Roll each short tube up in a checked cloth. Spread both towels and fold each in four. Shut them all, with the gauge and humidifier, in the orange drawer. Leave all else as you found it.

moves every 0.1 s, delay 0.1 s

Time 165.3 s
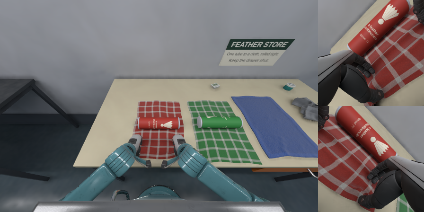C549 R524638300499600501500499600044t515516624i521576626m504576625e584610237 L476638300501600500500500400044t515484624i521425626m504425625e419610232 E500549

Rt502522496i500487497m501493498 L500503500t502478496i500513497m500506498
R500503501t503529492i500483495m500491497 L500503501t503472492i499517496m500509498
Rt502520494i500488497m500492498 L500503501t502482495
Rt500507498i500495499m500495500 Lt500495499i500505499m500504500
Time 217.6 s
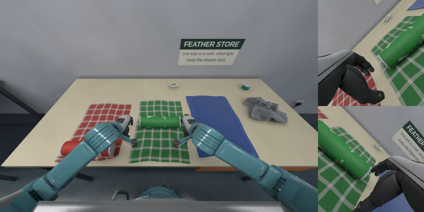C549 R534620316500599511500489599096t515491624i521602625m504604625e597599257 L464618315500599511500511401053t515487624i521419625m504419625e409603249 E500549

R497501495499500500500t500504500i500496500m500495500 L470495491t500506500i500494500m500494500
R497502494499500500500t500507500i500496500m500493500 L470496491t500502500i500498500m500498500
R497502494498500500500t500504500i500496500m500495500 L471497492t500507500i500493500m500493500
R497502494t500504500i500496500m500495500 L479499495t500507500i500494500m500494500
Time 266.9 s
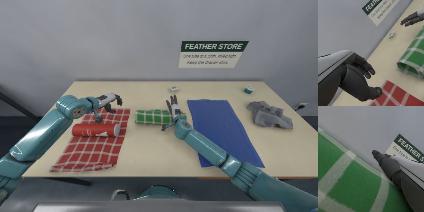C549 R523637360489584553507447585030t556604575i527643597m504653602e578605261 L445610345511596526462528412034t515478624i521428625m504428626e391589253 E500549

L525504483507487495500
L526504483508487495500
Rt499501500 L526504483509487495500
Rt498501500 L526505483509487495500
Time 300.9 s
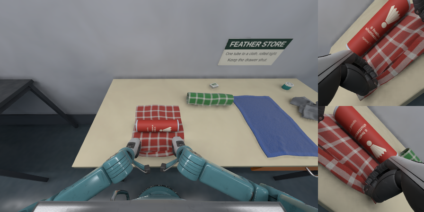C549 R522639297500600500499500600001t516543620i521556622m504560623e590606246 L475639296500600499501499400001t516457621i521442623m504440623e412607236 E500549

Rt501511496 L499502500t501491497i500507498m500503500
R500503500t500507498i499493498m500497500 L499503501t501495498i500505499m500501500
R500504500t500503500i499496500m500499501 Lt500499500i500503500m500500501
Rt499500501i500498500m500500501 L500504500t500501501i500501501
Rt500498501i500499500 Lt500503501i500499501m500499501
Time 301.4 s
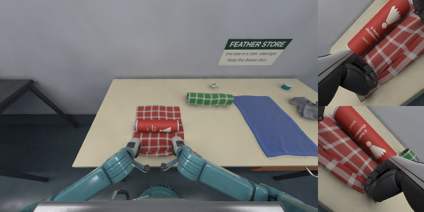C549 R522639298499600500499500600000t516543621i521557624m504558624e590607246 L475639296500600500501500400001t516458621i520442623m504441624e412607236 E500549

R501504500t500497501 Lt500502501i500499501m500499501
Rt499496502i500500501 L499503500
R501503500t499493503i500502501m500500501 Lt500499500i501500500m500500501
Rt499497502i500501501m500501501 Lt501492497i500505498m500503499
R500504500t500506498i500495498m500497499 Lt501486494i500509496m500505498
Rt501513495i500490496m500495498 L500503500i499509497
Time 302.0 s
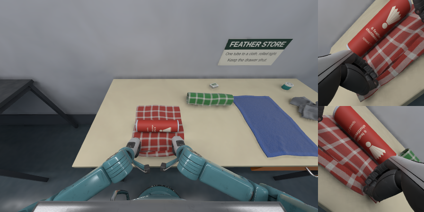C549 R522638298499600500499500600002t516541622i521558625m504559625e590606246 L475639296500600500501500400001t516458622i521443624m504442624e412607236 E500549

R501503500t501514495i499490496m500494498 Lt502484493i499511496m500504498
R501503501t502518492i499487495m500493498 L500503501t503478490i499515494m501506498
Rt502521490i499484493m501492497 Lt503477489i500516493m501506497
Rt503523488i499482492m501492496 Lm501506497
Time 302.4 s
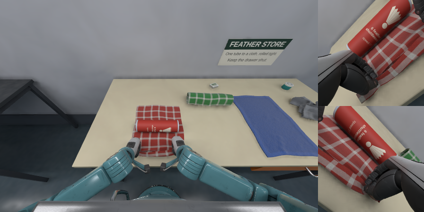C549 R522639298499600500499500600000t516543622i521556624m504557624e589606246 L475639296500600500501500400000t516458622i520443624m504444623e412607237 E500549

Rt503524488m501492496 L500503501t503476488i499517493m500507497
hold
R501504501i500481492m500492496
Rt503524488 Li498518493m500507497
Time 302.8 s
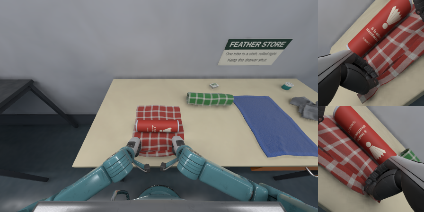C549 R522639298499600500499500600000t516543622i520557624m505556624e589606247 L475639296500600499501499400000t517457622i522443624m504445623e412607237 E500549

R500503500m500491496 Lt502475488
Rt502524488i493486493 Li498518492
Ri492487494 Li498518492m501507497
L499504500t503474487
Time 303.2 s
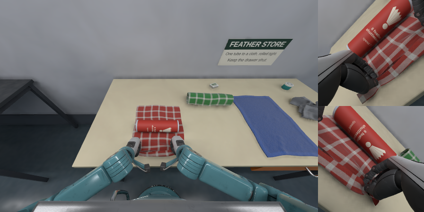C549 R522639298499600500499500600000t516545622i526553624m504555624e589606247 L475638296501600500501500400000t515457622i519443625m504446623e412607237 E500549

Ri494484493m500491496 Li501519492
Rt504524488i495483492
Rm501490496
hold
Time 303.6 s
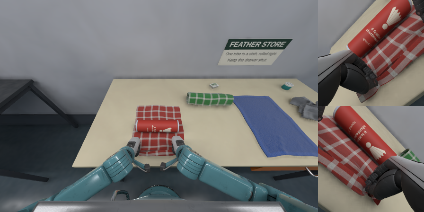C549 R522638298499600500499500600000t514545622i523554625m503556624e589607247 L475638297501600500501500400000t515457623i518443625m505446623e412607237 E500549

R501502500 L499502500
R501499501t504525487m501490495 L499499501
R500495501 L499495503
R500491502 L499491504500501501500
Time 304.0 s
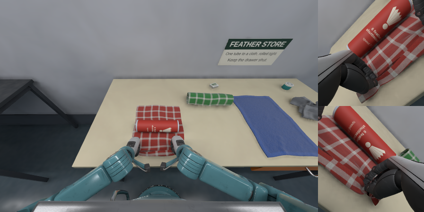C549 R522638298500600500499500600000t515545622i526552624m505555624e589606247 L475638297500600499501499400000t515457623i518443625m505447623e412607237 E500549

R500488502 L500488505i502520491
R500487503500501499500 L501487506
R500486505501501499500 L501486508501500500500
R499485508 L500485510
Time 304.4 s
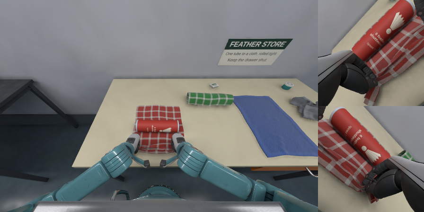C549 R522633299501600500500500600000t515547622i526551624m505555624e588607248 L475633299499600499500499400000t515457623i518443625m505447623e414607240 E500549

R499484511501500500500 L500484511502500500500
R500484513502500500500 L500485512
R500486514 L500486513502499500500
R500488515502500500500 L500487514
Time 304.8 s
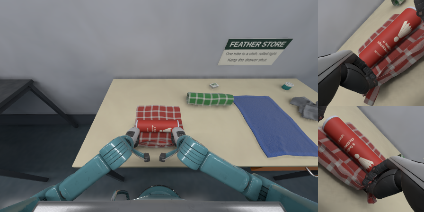C549 R522626304500600502500498600000t515547622i526551624m505555624e586606253 L475626304500600502500502400000t515457623i518443625m505447623e416607244 E500549

R500489515 L500489515502500500500
R500490515501500500500e499495514 L499490516
R500490516502500500500 L500491516501500500500
R500491517 L500491517501500500500
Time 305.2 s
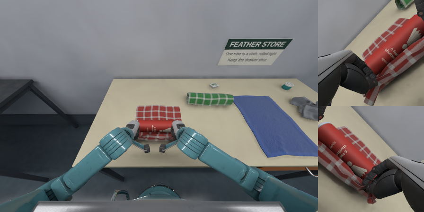C549 R522621311501600504500496600000t515547622i526551624m505555624e584605258 L475622310500600504500504400000t515457623i518443625m505447623e418607250 E500549

R500493516 L500493516502500500500
R500495515501500500500 L500494514e500496512
R500496512 L500496512
R500497509501500500500 L500497509
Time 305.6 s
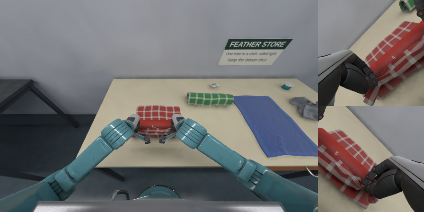C549 R522619317501600506500494600000t515547622i526551624m505555624e583603263 L475619317499600506500506400000t515457623i518443625m505447623e419606255 E500549

L500498505501500500500
hold
R500500500
hold
hold
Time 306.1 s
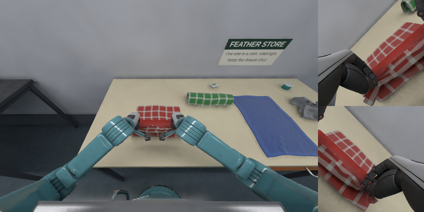C549 R522618319501600506500494600000t515547622i526551624m505555624e582603264 L475618319499600507500507400000t515457623i518443625m505447623e419605257 E500549

R500500503 L500500503
R500500508 L500500507499500500500
R499500513499500500500 L500500513
R499500516 L500500517499500500500
R499499518499499501500 L501499518498500499500
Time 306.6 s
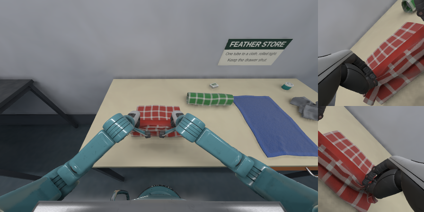C549 R522618322501600506500494600000t515547622i526551624m505555624e582602265 L474618322499600506500506400000t515457623i518443625m505447623e420605259 E500549

R500500518499499501500 L501499517
R500500517499500500500 L501500517499500500500
R500500517499500500500 L500501516499500500500
R500501516499500500500 L500501516
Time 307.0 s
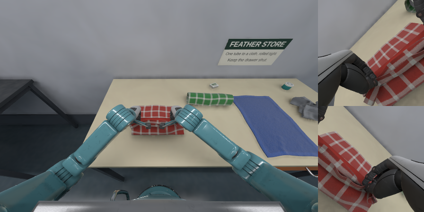C549 R522618329500600504499496600000t515547622i526551624m505555624e580600269 L475618329500600503500503400000t515457623i518443625m505447623e422603264 E500549

R500501516499500500500 L500501516499500500500
R500502516498500500500 L500502516498500500500
R500503516 L500503516
R500504515499500500500 L500503515499500500500
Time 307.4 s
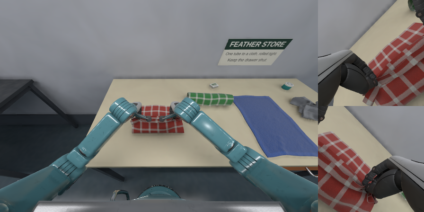C549 R522618336500600502499498600000t515547622i526551624m505555624e578598273 L475619336500600501500501400000t515457623i518443625m505447623e424601268 E500549

R500504514498500500500 L500504514498500500500
R500504514498500501500 L500504514498500500500
R500504514498500500500 L499504514498500500500
R500505513497500500500 L500504513497500500500
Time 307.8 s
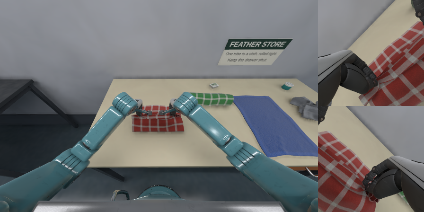C549 R522620343500600499499501600000t515547622i526551624m505555624e576597276 L475620342500600498500498400000t515457623i518443625m505447623e426600271 E500549

R500506513497500500500e497493509 L500505513497500500500
R500507512497500500500 L500507512497500500500
R500507510497500500500 L500508510497500500500
R500507509497500500500 L499510508497500500500
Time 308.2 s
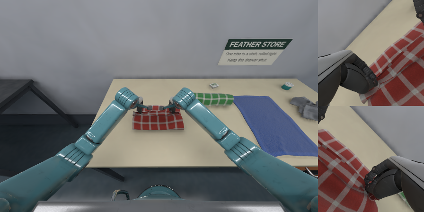C549 R522622348500600494499506600000t515547622i526551624m505555624e574594280 L475622348500600494500494400000t515457622i518443625m505446623e429598275 E500549

R500508508497500500500 L499512507497500500500m500507497
R500509508498500500500 L500514506497500500500
R500509507498500500500 L500510506498500500500t504474487
R500508505498500500500 L500509505498500500500e499496505
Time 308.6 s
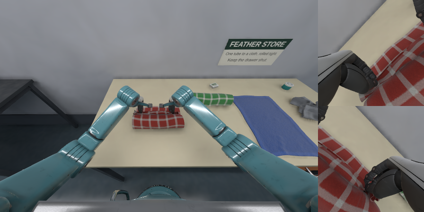C549 R522625351500599490499510599000t515547622i526551624m505555624e572593281 L475625351500599489500489401000t515457623i518443625m505447623e431596277 E500549

R500508504498500500500 L500508504498500500500e497494506
R500507503 L499507503e496495505
R500505502499500500500 L500505502499500500500e496496504
L500503501e497497503
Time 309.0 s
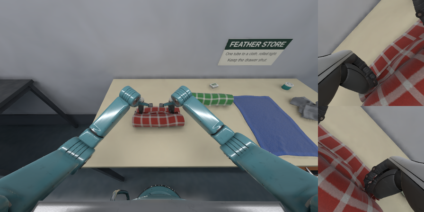C549 R522629353500599487499513599000t515547622i526551624m505555624e571592282 L475629352500599487500487401000t515457623i518443625m504447624e430594279 E500549

hold
hold
hold
R500501501t504522489i494486493m500491496 L500501501t504475488
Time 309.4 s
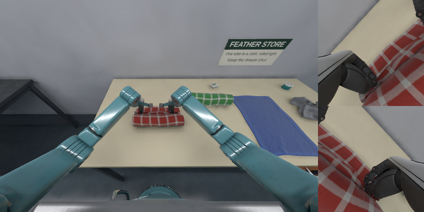C549 R522630353500599487499513599000t515547622i526551624m505555624e571592282 L475630353500599486500486401000t515457623i518443625m504447624e429594280 E500549

R500502503499501500500t503511495i494492497m500495498 L500501503t503485494i502514495m500502499
R500502503t501495501i494503500m500502500 L500501503t501501500i502504499m500496501
R500501503t500489503i496506502m500503501 L500501503500499499500t500508501i502498500m500495501
R500501503t501482503i499512501m500508500 L500501504t500513501i502493500m500491501
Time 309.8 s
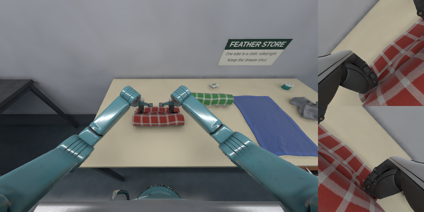C549 R522630354500599486500514599000t514545622i522553624m505556625e570592283 L475630354500599486500486401000t515458623i519443625m504444624e429593280 E500549

R500501504t502488502i499507500m499503500 L500500504t500510502i502495501m500496501
R500501504t501490500i499508500m500506500 L500500504t500509501i501493501m500493501
R500500503t500498500i500502500m500502500 L500500504t500503500i500497500m500497500
R500500503t500495500i500506500m500507500 L500500504t500505500i500494500m500494500
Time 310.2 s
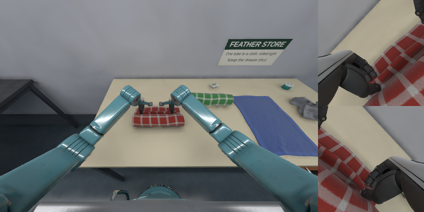C549 R522631356500599486500514599018t516530624i521563625m504562625e569591284 L475630355501599486501486401019t515471625i521436626m504436625e430593281 E500549

R500500504t500498500i500502500m500503500 L500500503t500501500i500499500m500499500
R500500504t500494500i500506500m500506500 L500500503t500505500i500495500m500495500
Rt500498500i500502500m500502500 L500500503t500502500i500498500m500498500
R500499502t500496500i500504500m500504500 L500499502t500504500i500496500m500496500
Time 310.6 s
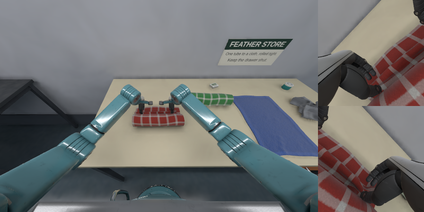C549 R522631357500599486500514599028t515526624i521568625m504568625e569591284 L475630357501599486501486401027t515474624i521432625m504432625e431592282 E500549

R500498502 L500498502t500502500i500498500m500498500
R500496502 L500497502t500503500i500498500m500498500
R500496502 L500497502
Rt500499500 L500498501m500499500
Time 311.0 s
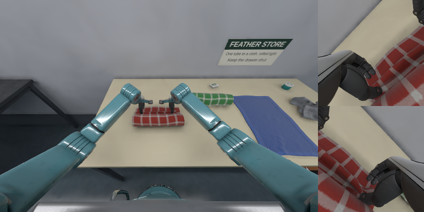C549 R522629358500599486500514599033t515523624i521571625m504571625e568590285 L475629358501599486501486401033t515477624i521429625m504429625e431592283 E500549

L500499500
hold
hold
R500492500502500500500 L499492501501500500500
R500483501504500500500 L499483501503501501500
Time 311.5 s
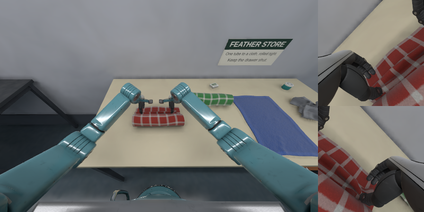C549 R522629358500599486500514599034t515522624i521571625m504571625e568590285 L475629358501599486501486401034t515478624i521429625m504428625e431592283 E500549

R500478501506500500500 L498477501505501501500
R500477499508500500500 L496476500506502500500
R499480496510500500500 L490478497507504500500
R499485492511500500500 L483481494507506500500
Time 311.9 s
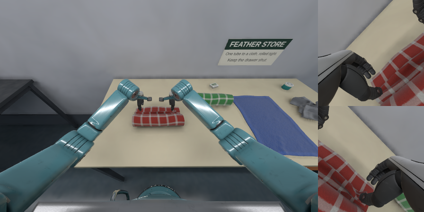C549 R522621359500600494500506600034t515522624i521571625m504571625e570590285 L474620358500600493499493400034t515478624i521429625m504428625e429591283 E500549

R498488488512500500500 L475484491507507499500
R497490486512500500500 L469486489507507499500
R496493485512500500500 L467490488506507499500
R496496484513500500500 L468493488506507499500
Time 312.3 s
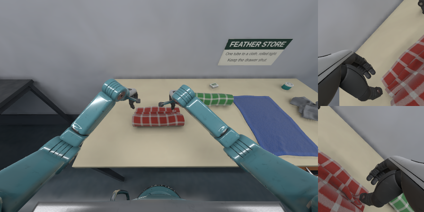C549 R521615355500599512500488599034t515522624i521571625m504571625e574594280 L464613355500600504490504401034t515478624i521429625m504428625e417592278 E500549

R497499483514500502500e513512481 L470496488507508499500
R496500482514500504500 L473497488507510499500
R495501482514501505500 L474498488506511498500
R494502481514501505500 L475499488506512498500
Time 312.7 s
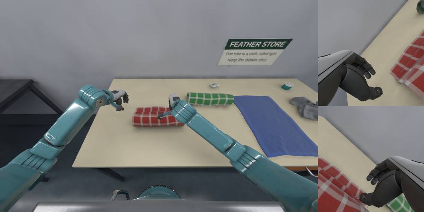C549 R519613348497595531500469595034t515522624i521571625m504571625e579599272 L451611350503599513478514403034t515478624i521429625m504428625e402591267 E500549

R493503481514501505500 L478500488506511498500
R494503483512501504500 L482500489505509498500
R496503487509500503500 L486500492504507498500
R497503491506500502500 L491500495503505499500e486490489
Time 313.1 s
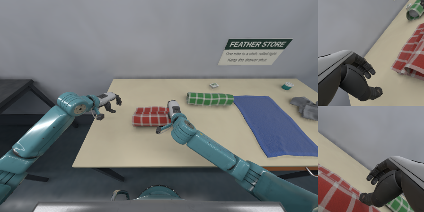C549 R516614341491586550505451587034t515522624i521571625m504571625e582604261 L442610346508597521463523410034t515478624i521429625m504428625e390587256 E500549

R498502496 L495500498
R499501499501500501500
L500500500
hold
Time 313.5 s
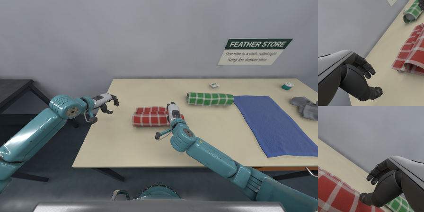C549 R515614339489583555506446584034t515522624i521571625m504571625e582606257 L440610344510597523459526412034t515478624i521429625m504428625e386584253 E500549

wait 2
Rt504502500i500505501m500501500
Rt529516498i501524500m500514503
Rt548536485i503546492m500541502
Rt546553468i504556479m500559492
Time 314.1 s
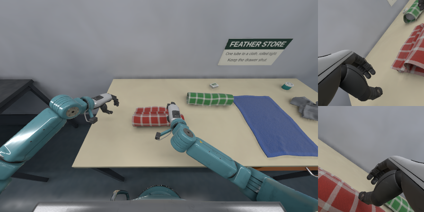C549 R515615339489583555506446584036t524526625i521580626m504575626e582606257 L440610344510597523460525412034t515478624i521429625m504428625e386584253 E500549

Rt519560457i504544475m500559478
Rt492550463i503525480m500536481
Rt489527479m500515489
Rt489511492i501505495m500509491
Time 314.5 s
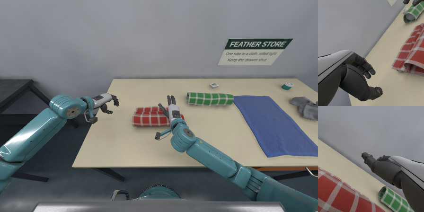C549 R515615339489583555506446584034t568592581i526638602m504644611e582606257 L440610344510597523460525412034t515478624i521429625m504428625e386584253 E500549

Rt494503499
R500504500
R501513501
R502522502e502500496
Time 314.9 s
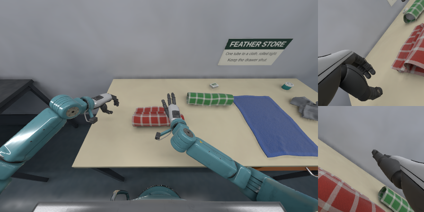C549 R515615339489583555506446584029t556604574i527644597m504652603e582606257 L440610344510597523460525412034t515478624i521429625m504428625e386584253 E500549

R502528502e502500496
R502530502
R502527501
R502523500499500500500
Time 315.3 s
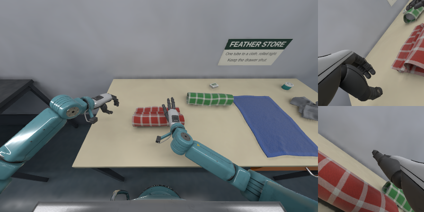C549 R516626340489583555506446584029t556604574i527643597m504653602e583606255 L440610344510597523460525412034t515478624i521429625m504428625e386584253 E500549

R501520500
R501517500
R501514500
R501509500
